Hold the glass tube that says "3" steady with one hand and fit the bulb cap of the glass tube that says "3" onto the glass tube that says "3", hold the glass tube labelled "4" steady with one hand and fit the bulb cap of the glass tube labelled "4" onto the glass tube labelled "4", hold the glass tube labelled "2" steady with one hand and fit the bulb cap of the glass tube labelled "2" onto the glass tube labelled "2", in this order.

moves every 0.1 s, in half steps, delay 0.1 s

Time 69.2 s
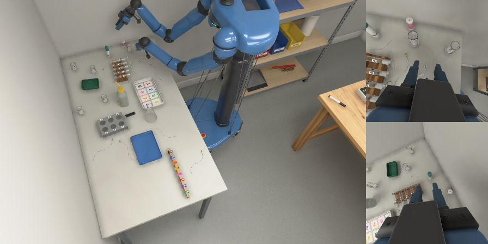C558 R392834655436576490487502599030e484847651 L429876649475578557593503537042e510845570

hold
hold
hold
hold
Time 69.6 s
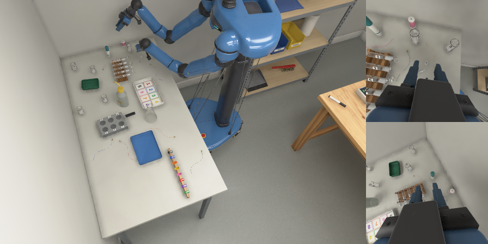C558 R393833651436576491487501599030e484847650 L430875646475577558593503537042e511845569

hold
hold
hold
hold
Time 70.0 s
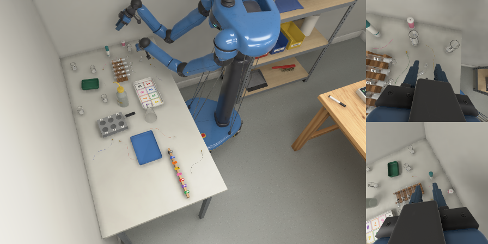C558 R393833652436576491487501599030e484847650 L430875646475577558593503537042e511845570

L500514503500498500500
L502532507500496500500
L500550508501496499500
L500560508500494497500
